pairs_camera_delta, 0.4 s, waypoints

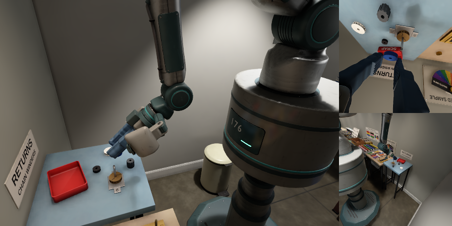R -163 113 577, -73 67 15, 21 42 -88, 32. Base. Camera 496, 3 -87 -49

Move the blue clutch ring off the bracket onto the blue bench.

position x=+5 y=-4 z=+95 rotation rx=+0.0 ry=+8.1 rz=+4.6 grip=-6 | base forward=+0 left=+0 turn_left=+0.0
